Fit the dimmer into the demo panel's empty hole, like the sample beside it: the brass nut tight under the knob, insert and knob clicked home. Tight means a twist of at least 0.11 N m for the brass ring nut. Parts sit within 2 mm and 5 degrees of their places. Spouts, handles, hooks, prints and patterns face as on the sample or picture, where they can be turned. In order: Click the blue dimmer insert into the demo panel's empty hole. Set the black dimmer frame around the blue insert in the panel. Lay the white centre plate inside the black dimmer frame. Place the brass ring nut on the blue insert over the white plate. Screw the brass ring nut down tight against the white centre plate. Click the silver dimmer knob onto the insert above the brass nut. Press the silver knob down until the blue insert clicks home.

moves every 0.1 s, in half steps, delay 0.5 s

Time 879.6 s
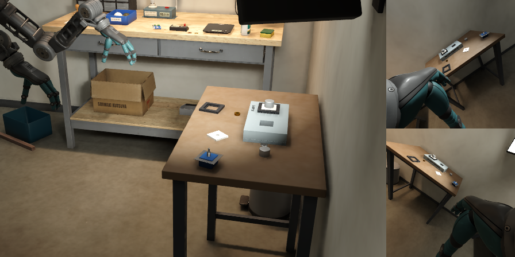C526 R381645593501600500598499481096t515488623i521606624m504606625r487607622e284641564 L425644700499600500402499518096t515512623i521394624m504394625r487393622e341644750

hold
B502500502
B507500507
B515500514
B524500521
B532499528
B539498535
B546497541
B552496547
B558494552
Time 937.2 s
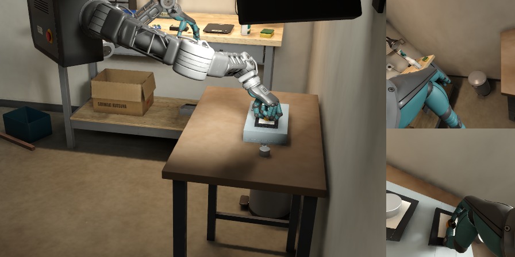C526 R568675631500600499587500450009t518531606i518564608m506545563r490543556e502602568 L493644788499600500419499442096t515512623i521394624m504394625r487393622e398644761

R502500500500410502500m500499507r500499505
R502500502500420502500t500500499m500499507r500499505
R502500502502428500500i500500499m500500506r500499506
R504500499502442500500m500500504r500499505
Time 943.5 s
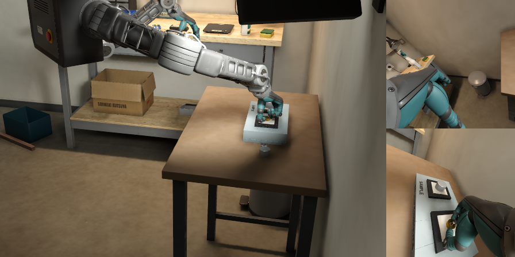C526 R569675631500600500577500563010t517529607i517566608m506544574r490540566e493594555 L493644788499600500419499442096t515512623i521394624m504394625r487393622e398644761

R498500500500510500500t501506498i501492497m500500497r500500497
R498500498500530500500m500500497r500500497
R496500499500552500500m500500497
R496500499500568498500m500500497r500500497
R496502501500578498500m500500497e517508518
R496502501500588498500m500500497r500501497
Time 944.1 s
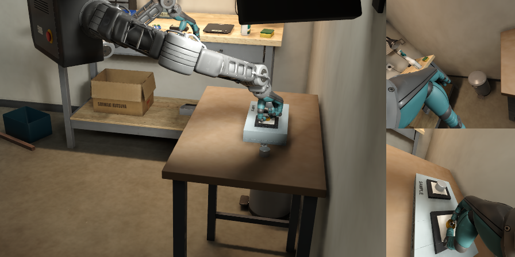C526 R569675632500600500579500562009t517530606i518564607m506544571r490540563e493594556 L493644788499600500419499442096t515512623i521394624m504394625r487393622e398644761

R496500501498598498500
R496502503498604498500m500500497
R498502502500606500500m500501498r500501499
R498502502500606500500e544532574
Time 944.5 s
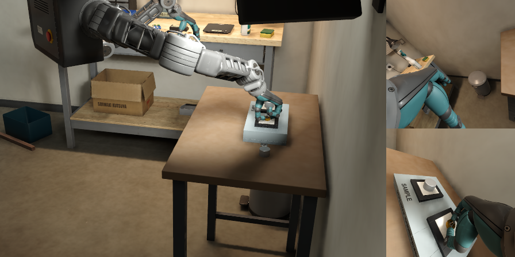C526 R569675631500600500597500523008t517531605i518563607m506544567r490540559e494595557 L493644787499600500419499442096t515512623i521394624m504394625r487393622e398644761

R498502502498604500500
R498500502498590498500r499501499
R500500502498570500500
R500500502498542500500
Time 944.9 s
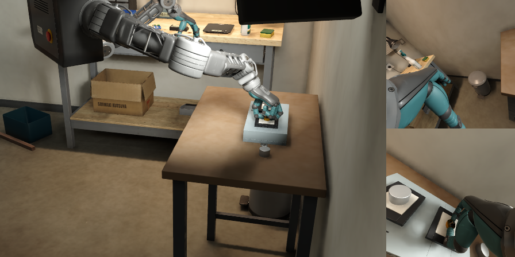C526 R568675631500600501589501455008t517531606i518563608m506544563r490541557e501601567 L492644787499600500419499442096t515512623i521394624m504394625r487393622e398644761

R500500502498518500500t501504498i501493497
Rt501505498
Rt501504498m500500499
Rt501502499i501495498
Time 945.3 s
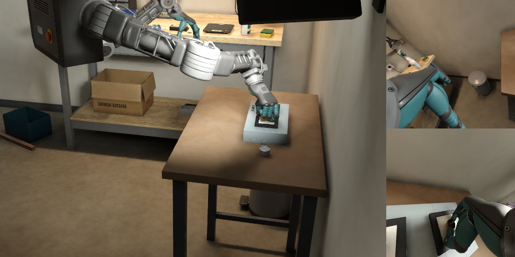C526 R568675632500600501546501411008t517531606i518563608m506545563r489543556e508606580 L492644788499600500419499442096t515512623i521394624m504394625r487393622e398644761

Rt500501499i500498499m500501500
Rt500499500i500501500m500500501
R502498500500482500500t500497500i500503500
R502500498500460502500t500495502i500504500
R499500496500432502500t500496500
R499502496500412502500m500499502r500499502
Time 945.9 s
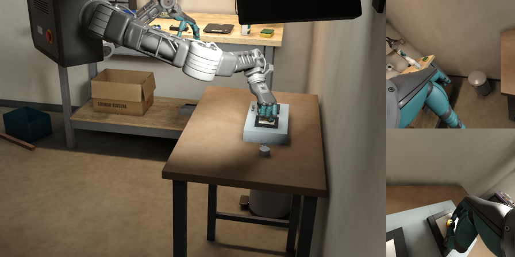C526 R568675632500600500539500408009t517531606i518564608m506545562r489543556e508607582 L492644787499600500419499442096t515512623i521394624m504394625r487393622e398644761

R501500496500400500500m500499505r500499505
R502500498502398500500m500499507r501497506
R502500498502396502500m500499507r501498506
R502500500502396502500t500500501m500500505r500499505
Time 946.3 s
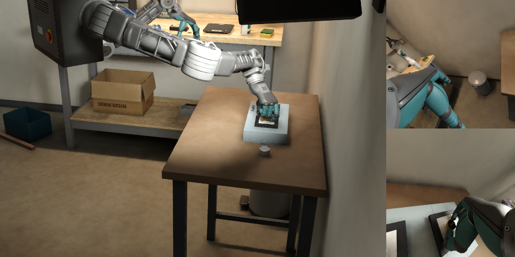C526 R568675632499600500561500421015t517526607i518568608m506545563r489543556e506605577 L493644788499600500419499442096t515512623i521394624m504394625r487393622e398644761

R504500499502404500500m500500503
R504500499502416500500r500500502
R502500500502424502500m500500501
R502500500502432502500
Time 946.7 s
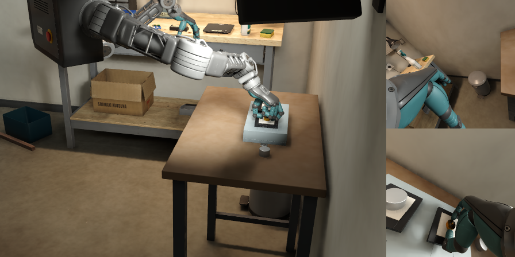C526 R568675631499600499598501479015t517526606i518568608m506543570r490540562e499599563 L492644787499600500419499442096t515512623i521394624m504394625r487393622e398644761

R504498499500444500500
R504498499500466500500
hold
hold
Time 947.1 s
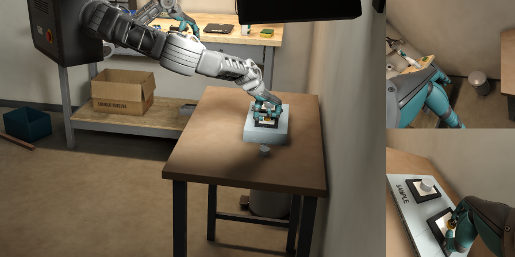C526 R569675632499600499592501540015t517526607i518568608m506543573r490540565e493594556 L492644788499600500419499442096t515512623i521394624m504394625r487393622e398644761

hold
Rt500505500i500495500
hold
Ri500495500
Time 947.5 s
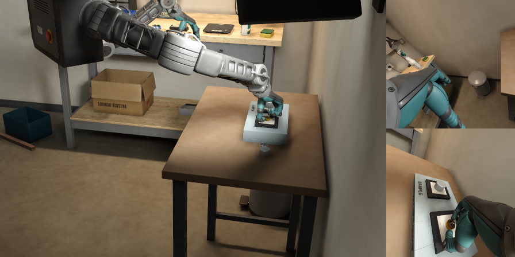C526 R569675631500600500578500563015t517526607i518568608m506543574r490540566e493594555 L493644788499600500419499442096t515512623i521394624m504394625r487393622e398644761

Rt500500499i500499500
Ri500497499
Rt501502498i501495497m500500497r500501498
R498502500500504500500t501505498i501493497r500500497
R496502499500524500500i501494497m500500497r500500497
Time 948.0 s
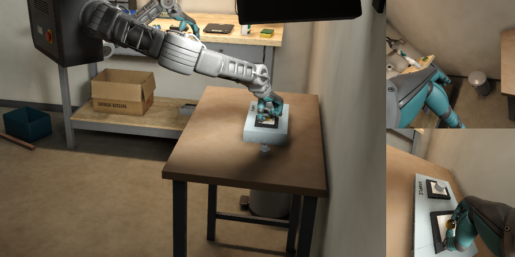C526 R569675631500600500578501563010t517529607i517565608m506543574r490540566e493594555 L493644788499600500419499442096t515512623i521394624m504394625r487393622e398644761

R496502499500546500500t500506498i501493497m500500497r500500497
R496502501500566498500m500500497r500500497
R496500501500576498500i501492497m500500497e514506514
R496500503500584498500m500500497r500501497
R496500503500594498500t502505499m500500497
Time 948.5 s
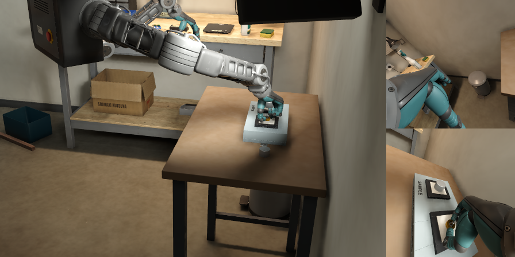C526 R569675631500600500582501558009t517530606i518564608m507543571r490540563e493594555 L493644787499600500419499442096t515512623i521394624m504394625r487393622e398644761

R496502503500602498500t502505498m500500497r500501497
R497502505498604498500
R499500504498604500500m500501498r500501498e546532576
R499502504500604500500
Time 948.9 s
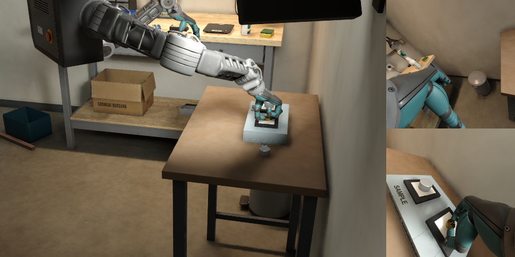C526 R569675631499600500599501511008t516530606i518563608m507543567r490541560e495595558 L493644787499600500419499442096t515512623i521394624m504394625r487393622e398644761

R499500504500596498500
R501500504498578500500
R501500504498552500500
hold
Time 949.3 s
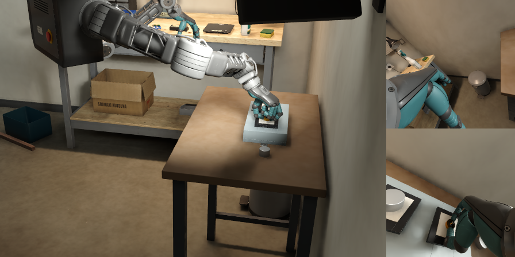C526 R568675631499600500583501444008t517530606i518563608m507544564r490542557e503602570 L492644787499600500419499442096t515512623i521394624m504394625r487393622e398644761

R502502502500508500500
hold
hold
R502500502t501502499i501496498
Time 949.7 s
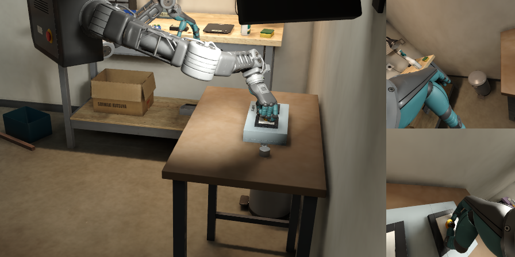C526 R567675632500600500541500409008t517531606i518563608m507544563r490542556e508607581 L492644788499600500419499442096t515512623i521394624m504394625r487393622e398644761

R502498502500496500500t501500500i500499500
R502498500500476500500t500498500i500502500
R502500500500454502500t499495500i499504500
R500502498500428502500t499495501i500504499
R500502498500410502500t500497500e471464432
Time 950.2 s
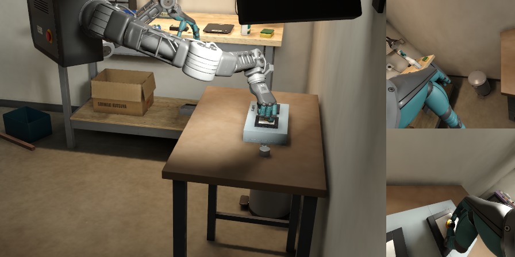C526 R567675632500600500538500407008t516531606i518563608m507544563r490542556e508607582 L492644787499600500419499442096t515512623i521394624m504394625r487393622e398644761

R501500496500400500500m500499505r500499504
R503498495500398500500m500499507r500499505
R502500498500396502500m500499507r500500506
R500500500502398502500m500500506r500499506
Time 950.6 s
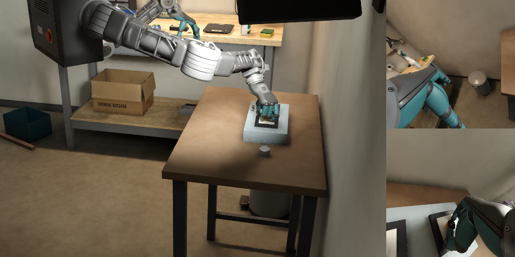C526 R568675632499600500563500422015t516526606i517567608m507544563r490542556e506605576 L493644788499600500419499442096t515512623i521394624m504394625r487393622e398644761

R502500500502406502500
R502500500502414502500r500499503
R504500499502424502500m500500501
R504498499502434500500
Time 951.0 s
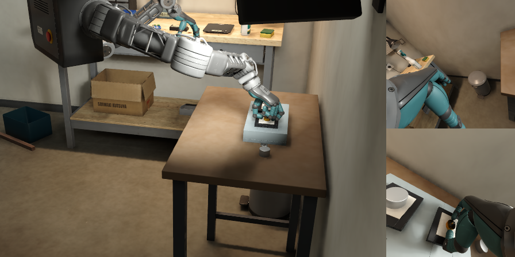C526 R568675631499600499598500482016t516525606i517569608m507543570r490541561e499598562 L493644787499600500419499442096t515512623i521394624m504394625r487393622e398644761

R504498499502450500500m500500501
hold
R500500500500492500500
hold
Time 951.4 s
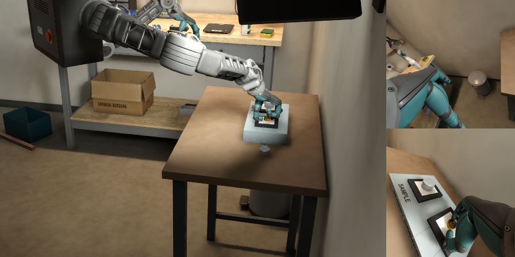C526 R568675632499600499591501542016t516525606i517569608m507543573r490540565e493594556 L493644788499600500419499442096t515512623i521394624m504394625r487393622e398644761

hold
Rt501505500i500495500
hold
Ri501495500
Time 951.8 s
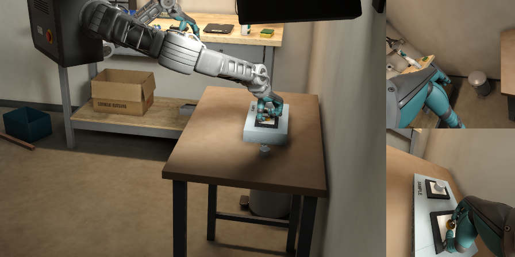C526 R569675632500600500579500561016t516525606i517569608m507543574r490540566e493593555 L493644788499600500419499442096t515512623i521394624m504394625r487393622e398644761

Ri500501500
Rt500498500i500498499
Rt500501499i500495498m500500498r500500499
Rt500504498i501492497m500500497r500500497
Rm500500497
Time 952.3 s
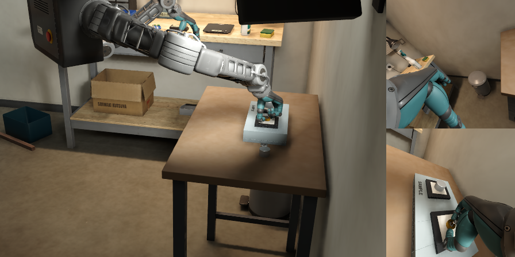C526 R569675631500600500579500561010t517529606i517565608m507543574r490540566e493593555 L493644788499600500419499442096t515512623i521394624m504394625r487393622e398644761

R498502498500510500500t501506498i502492497m500500497r500500497
R498502498500530500500i501492497m500500497r500500497
R496502499500552500500m500500497
R496502501500570500500m500500497r500500497
R496502501500580498500m500500497
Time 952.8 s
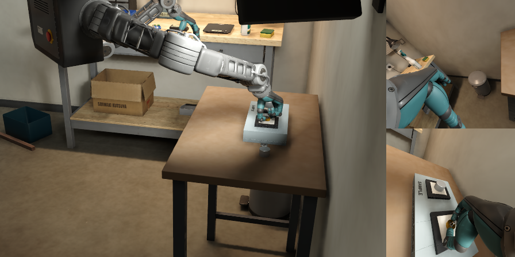C526 R569675632500600500579500561009t517530606i518564608m507543571r490540563e493593556 L493644788499600500419499442096t515512623i521394624m504394625r487393622e398644761

R496502501500590498500m500500497r500501497
R496502503500598498500e535520543
R496500503498602498500m500501498r500501498
R497500505498604498500
